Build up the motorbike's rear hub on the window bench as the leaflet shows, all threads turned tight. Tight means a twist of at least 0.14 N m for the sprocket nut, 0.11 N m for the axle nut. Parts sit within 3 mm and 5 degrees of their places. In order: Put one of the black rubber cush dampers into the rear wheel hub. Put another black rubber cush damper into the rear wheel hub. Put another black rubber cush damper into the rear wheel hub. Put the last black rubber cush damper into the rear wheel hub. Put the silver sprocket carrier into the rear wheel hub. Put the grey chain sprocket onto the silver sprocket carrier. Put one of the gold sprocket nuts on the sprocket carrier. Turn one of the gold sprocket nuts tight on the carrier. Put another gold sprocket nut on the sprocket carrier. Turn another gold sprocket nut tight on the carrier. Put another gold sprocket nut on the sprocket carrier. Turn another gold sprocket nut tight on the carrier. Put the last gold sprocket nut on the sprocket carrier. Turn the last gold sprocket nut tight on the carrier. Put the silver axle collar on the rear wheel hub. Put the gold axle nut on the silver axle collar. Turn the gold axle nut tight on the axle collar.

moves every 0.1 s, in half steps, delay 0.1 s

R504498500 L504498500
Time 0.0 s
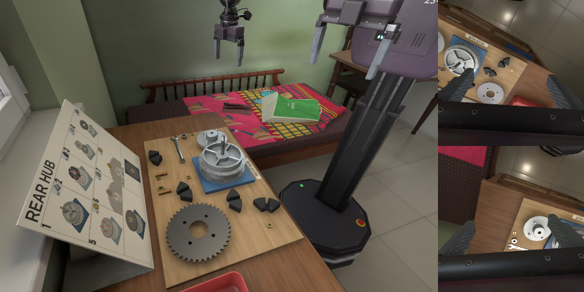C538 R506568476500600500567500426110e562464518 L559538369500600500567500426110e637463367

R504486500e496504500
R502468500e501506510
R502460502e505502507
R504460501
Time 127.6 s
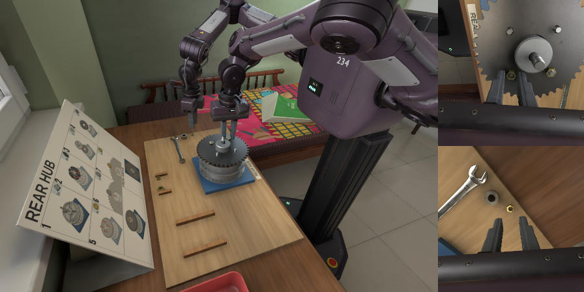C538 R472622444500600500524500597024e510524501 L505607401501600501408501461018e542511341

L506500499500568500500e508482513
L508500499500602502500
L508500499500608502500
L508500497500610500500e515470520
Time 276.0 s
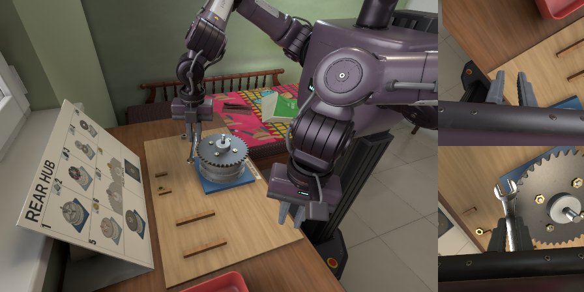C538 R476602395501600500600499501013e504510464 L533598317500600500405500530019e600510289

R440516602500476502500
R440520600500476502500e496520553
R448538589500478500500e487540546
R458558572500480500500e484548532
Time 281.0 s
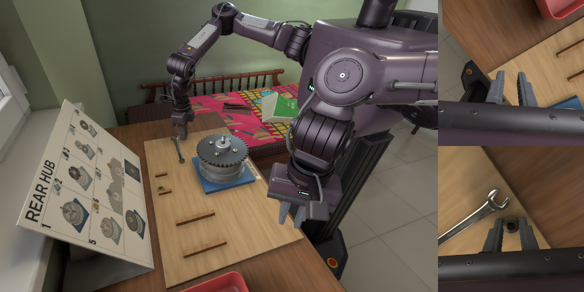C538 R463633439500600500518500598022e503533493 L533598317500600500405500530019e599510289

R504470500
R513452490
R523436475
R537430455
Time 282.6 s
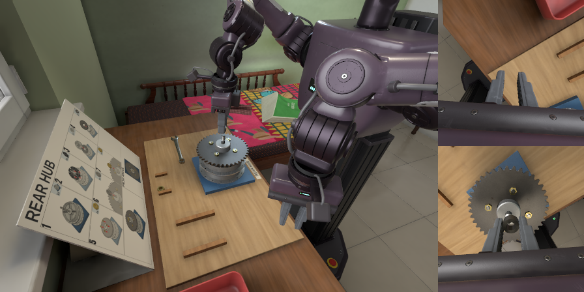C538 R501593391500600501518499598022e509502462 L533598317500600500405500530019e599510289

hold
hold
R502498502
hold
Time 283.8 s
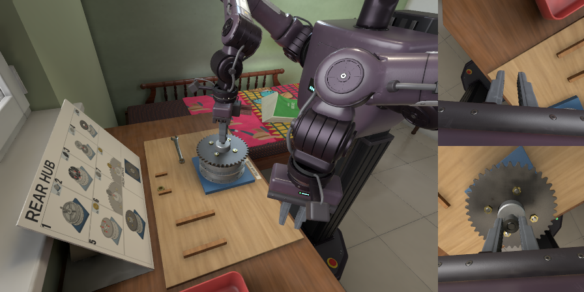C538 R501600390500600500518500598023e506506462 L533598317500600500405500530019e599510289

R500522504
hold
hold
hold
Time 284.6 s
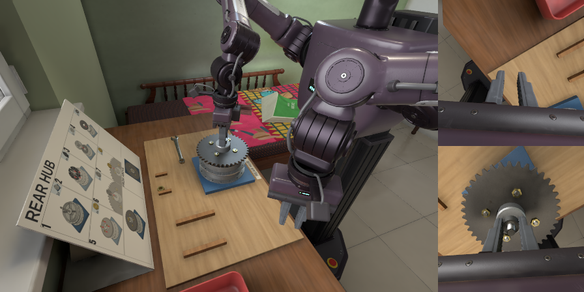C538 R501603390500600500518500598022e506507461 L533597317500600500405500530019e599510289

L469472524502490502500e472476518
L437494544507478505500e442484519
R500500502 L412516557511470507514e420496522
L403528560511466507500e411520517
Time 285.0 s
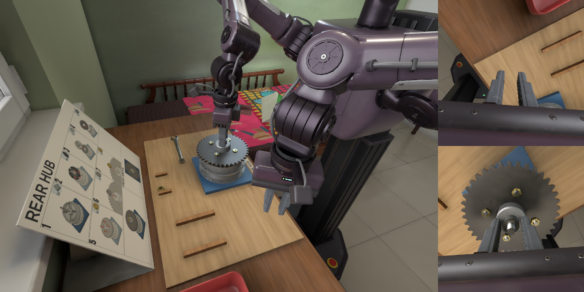C538 R501603390500600500518500598035e505507461 L520595325497600504401496516019e589506294

R502488502 L403532562513466506500e409534517
R504462501 L405532562515466506500
R500440514 L407532562513466506500
R490430537e525468539 L407532562513466504500
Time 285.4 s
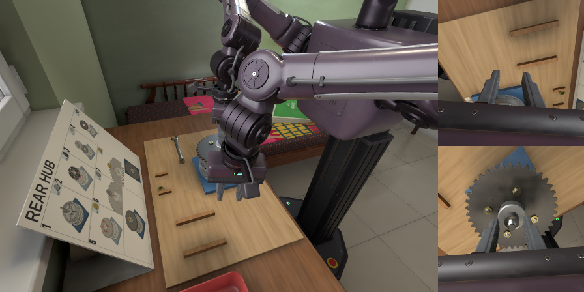C538 R500596391500600500518500598035e508504464 L498603338491599512401493489033e570513299

R480446565 L403532564515466504500
R469482592 L403534562515466504500
R463510609500500500500 L403534562517466504500
R462520614e515520589 L401534563517466504500
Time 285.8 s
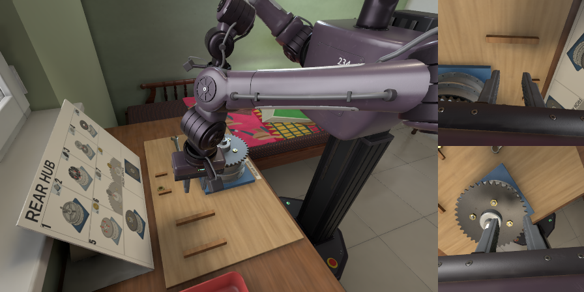C538 R494590410500600499518501598035e512503481 L476611352485597521407494463033e554522308

R461520612e520522582 L406534558516468502500
R463520611e522530578 L416534553514470500500
R465520609e525532571 L435534542512476501500
R466520603 L461534529508484503500
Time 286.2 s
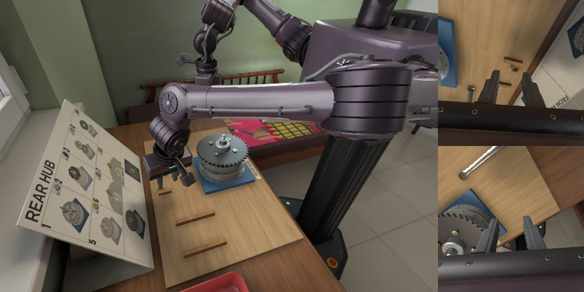C538 R485595435500600499518501598035e518509501 L458619364481594527417500444033e542533321

R472516586 L481524512504492503500
R481510561
R490504533
R497500512 L504500498
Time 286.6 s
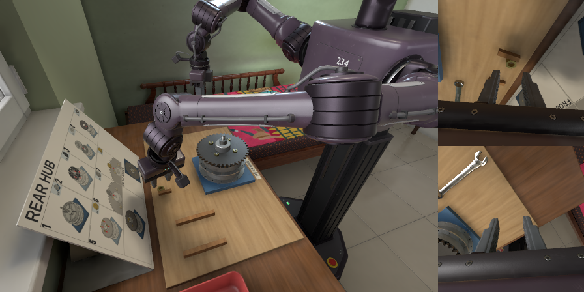C538 R480598449500600499518501598035e522515510 L455622366479593529419500441033e540536323

hold
hold
hold
hold
hold
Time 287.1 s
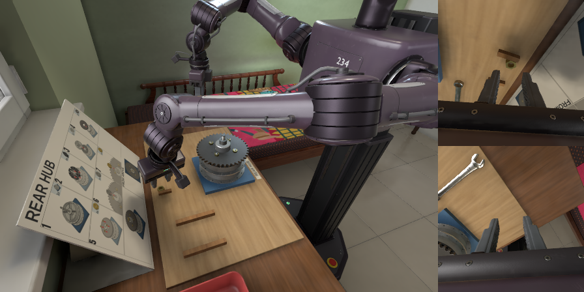C538 R480598450500600500518500598035e522515510 L455622366478593529419499441033e540536323

R504498498 L506498497
R503498496
hold
hold
hold
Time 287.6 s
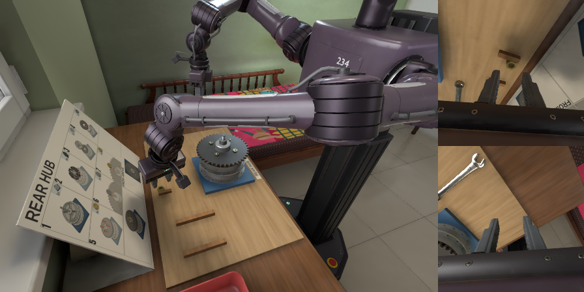C538 R480598449500600500518500598035e522515509 L455622366478593529419499441033e540536322

L499518504500502500500
L493536511500504498500
R502498500 L494542513500504498500
L493538511
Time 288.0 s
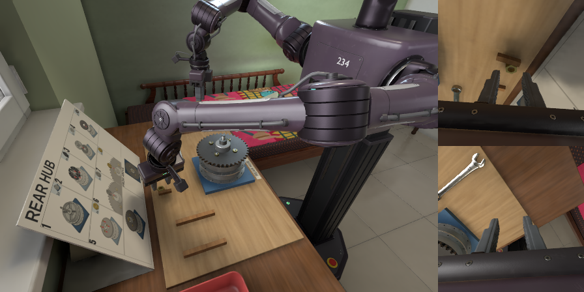C538 R480598449500600500518500598035e522515509 L454629368480594529418500443033e538540327

L497526508
L500516504500500502476
L502506500
hold
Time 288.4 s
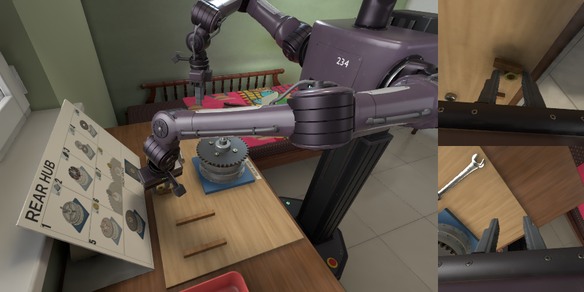C538 R480598449500600500518500598035e522515509 L453633369480594529418500443033e537543328

hold
hold
hold
L508498503
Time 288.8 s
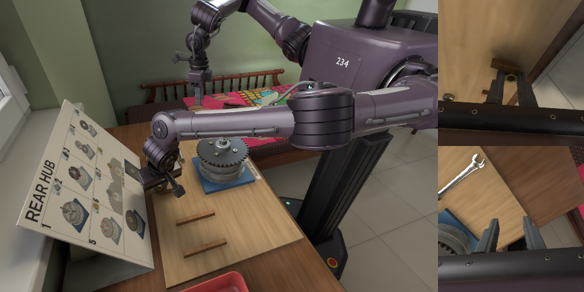C538 R480598449500600500518500598035e522515509 L452633369479593529418499443018e537543328

L510488499
L514474496
L523454491e510468483
L531436486e515454476
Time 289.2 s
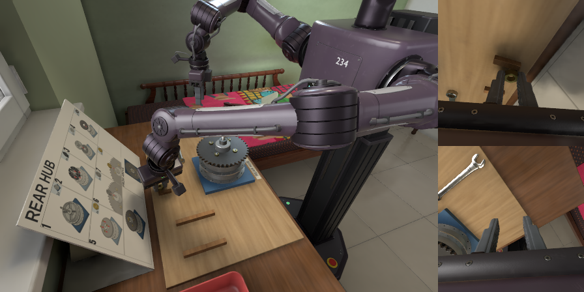C538 R480598449500600500518500598035e522515510 L454628368479593529418500443018e539539325

L542426495
L556428509
L570432526
L581434538
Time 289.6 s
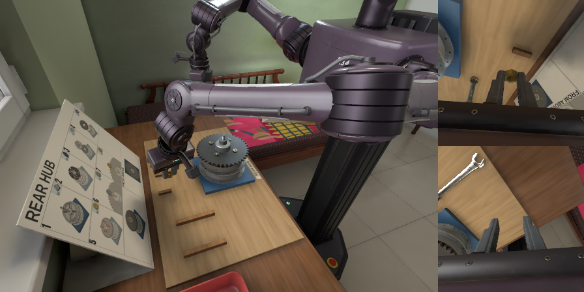C538 R480598449500600500518500598035e522515509 L465612370479593529418499443018e546529315

L586440546e531468470
L588444548e528468478
L588444548e524472483
L586446548e521474489
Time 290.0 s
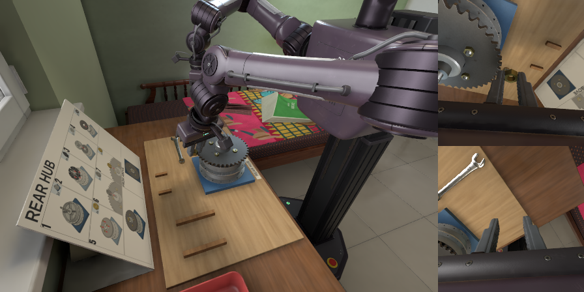C538 R480598449500600500518500598035e522515509 L484599380479593529418499443018e553522309

L584452548e517476494
L576460547e510482499
L551482536e500492504
L527504525
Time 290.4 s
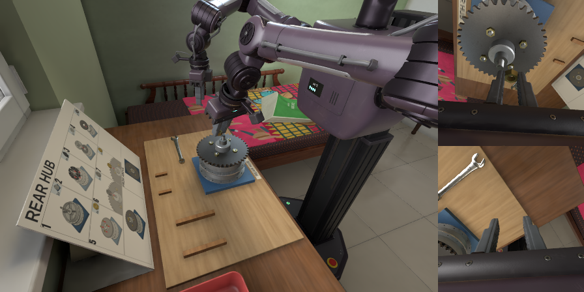C538 R480598449500600500518500598035e522515509 L499592390479593529418499443018e556518308

L512508513
hold
hold
hold
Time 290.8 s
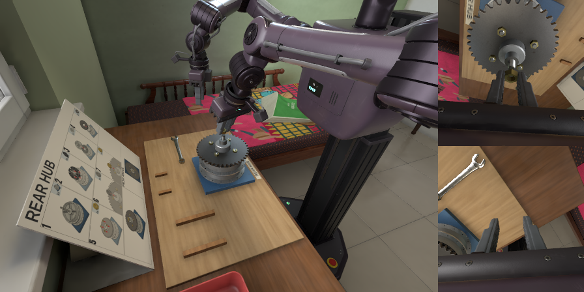C538 R480598449500600500518500598035e521515509 L500593391480594529418500443018e555518309

L504502498502500500500
L505506495
L505510495
L504514498
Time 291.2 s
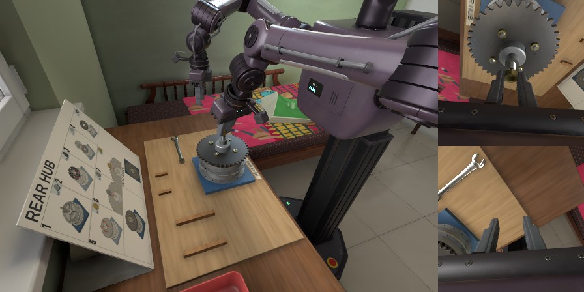C538 R480598449500600500518500598035e522515509 L501594391480593530418500443018e555519308

L502516498
L502514500
L502508500
hold
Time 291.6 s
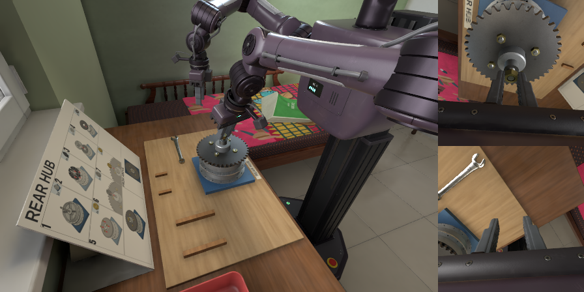C538 R480598449500600500518500598035e522515509 L501597391480593530418500443018e554521308

hold
L504502500500500500510
L504502500500500500507
hold
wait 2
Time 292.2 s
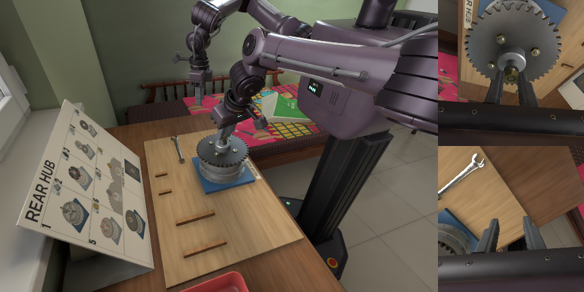C538 R480598449500600500518500598035e522515509 L501598391480593529418500443025e554521308

hold
L502500498487502492500
L503504496460502473500
L504502498447494462500
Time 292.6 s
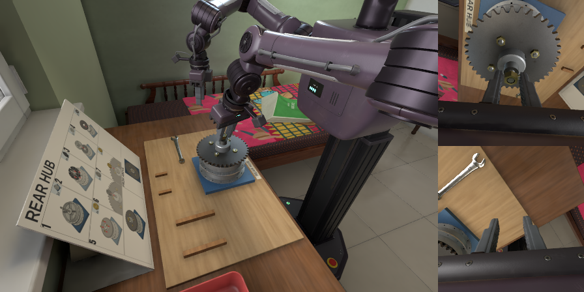C538 R480598449500600500518500598035e522515509 L501598390489598517417501444025e549517318

L502498504466460472500e467458611
L502498502489428489484e501460554
L505498493498414498500e511468521
L507498491500416500500
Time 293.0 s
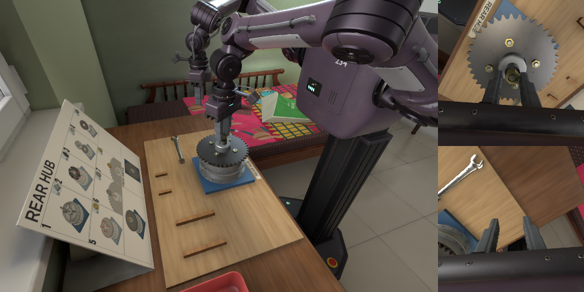C538 R480598450500600500518500598035e521515509 L501598391501600501451501413025e546508333

L504498498500448500500
L500500500
hold
hold
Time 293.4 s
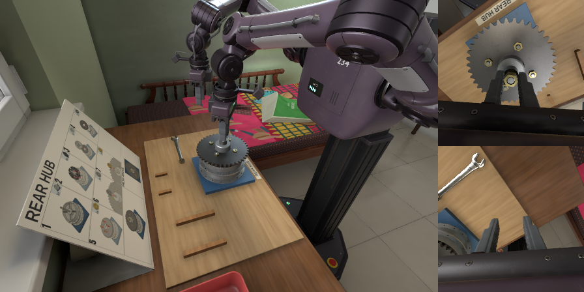C538 R480598449500600500518500598035e521515509 L501598390501600501473501404021e546509333

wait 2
L500500500500548502500e505486511
L500500500500596502500
L500500500500612502500
L500500500502614502500e512472519
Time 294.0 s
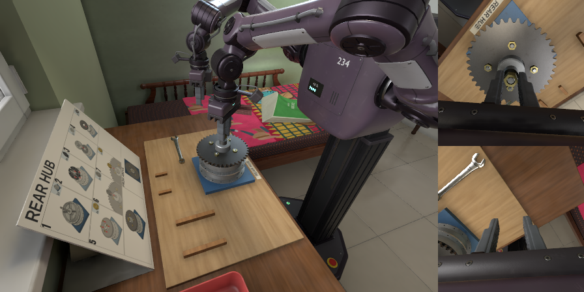C538 R480598449500600500518500598035e521515509 L501598390501600500433501426021e548505335

L500500502502614502500
L502500502500614502500
L502500502500614502500e515474522
L502500502502614502500
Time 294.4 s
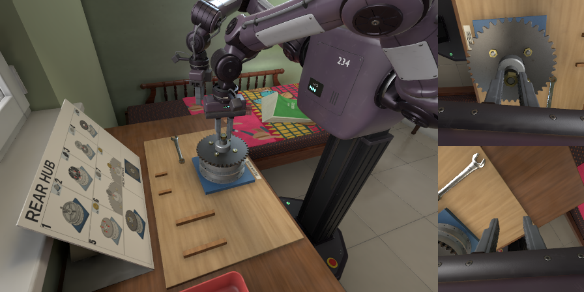C538 R480598449500600500518500598035e521515509 L501598390501600500400501503021e551499339

L504500501502614502500
L504500501502612502500e517476526
L506500501500612502500
L506500501500612502500
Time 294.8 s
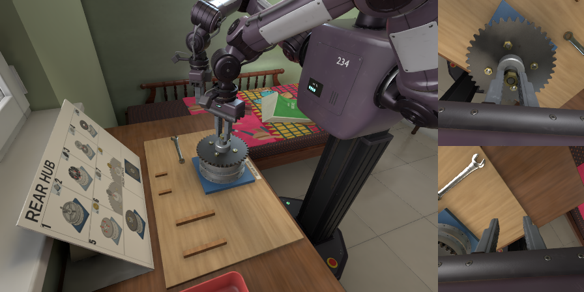C538 R480598449500600500518500598035e522515509 L501598390500600500437500578021e555493345

L506500501502612500500
L506500501502612500500e514482533
L508500499500612500500e509488523
L508500499500612500500e499500506
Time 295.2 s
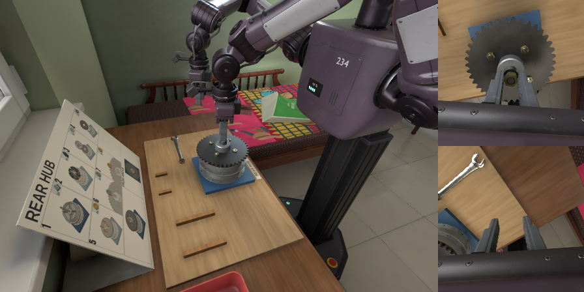C538 R480598449500600500518500598035e521515509 L500598391500600500519500598021e559489350

L508500497500612500500e494506499
L506500497500612500500e496502502
L506500497500610500500e497502504
L505500495500612500500e496504502
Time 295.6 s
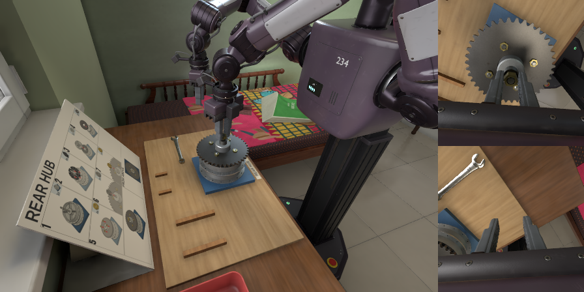C538 R480598449500600500518500598035e521515509 L501598391500600501587500550021e559489350

L505500495500612500500e496504500
L503500496500610500510e497502504
L503500496500610500504e496502502
L503500496500596502500e491508495
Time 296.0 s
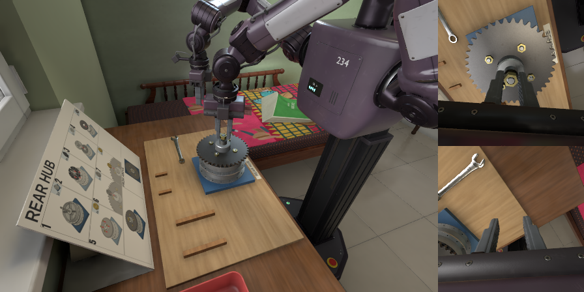C538 R480598449500600500518500598035e521515509 L501598391500600501594500467021e559489351

L501500496500516500500
L501500496500432500500
L502498500500394500500
L502498500500388500500
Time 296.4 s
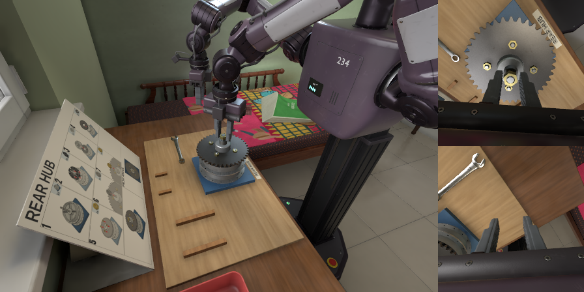C538 R480598449500600500518500598035e521515509 L501599390500600501596500473025e556492345

L502498500500388500500
L502498500500388500500
L504500500500388498500
L504500500500388498500
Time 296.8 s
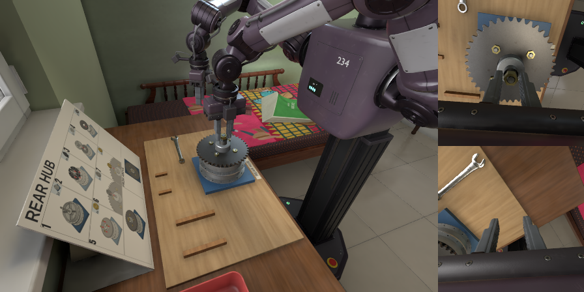C538 R480598449500600500518500598035e521515509 L501598391500600501583499556025e551498339

L502498500498388500500
L502498498498390500500
L504500498500390500500e487524490
L504500500500388500500e491516493
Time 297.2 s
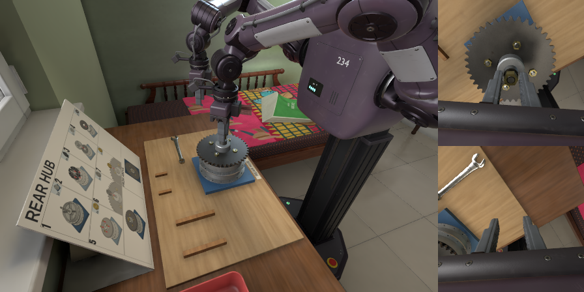C538 R480598449500600500518500598035e521515509 L501599390500600501512499599025e548504335

L504498500500388500500
L502498500500388500500
L502498500500388498500e492514499
L502500498500388498500e497504504
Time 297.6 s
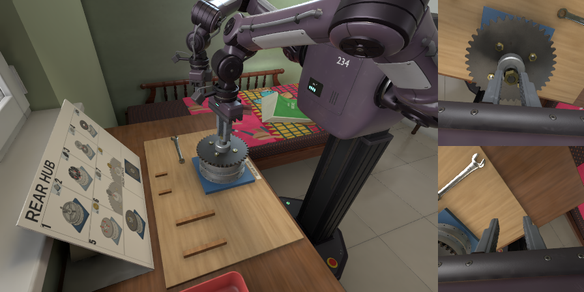C538 R480598449500600500518500598035e521515509 L501598391500600501432499573025e546508333

L504500500500390500500e498502502
L504498500500388500500e500498504
L504498498500388500500e496504502
L502500498500388498500e497504504
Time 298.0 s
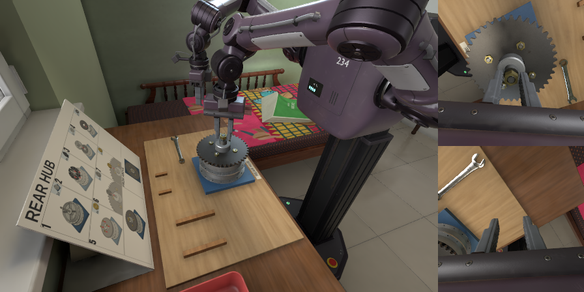C538 R480598449500600500518500598035e521515509 L501598390500600501400500496025e546509333

L502500500500388498500e497500506
L504498500500388500484e497502504
L504498500500388500500e500500502
L504500498500396500500e498502502
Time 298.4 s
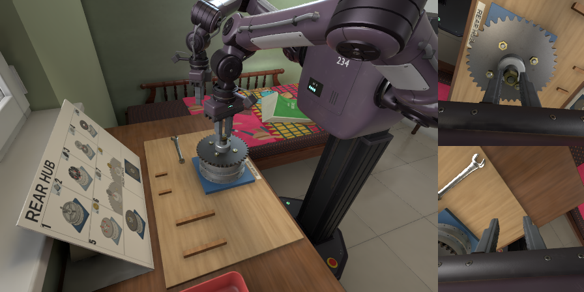C538 R480598449500600500518500598035e521515509 L501599391500600501438500422025e546508333

L502498498500436500500
hold
hold
L502498500500500500500
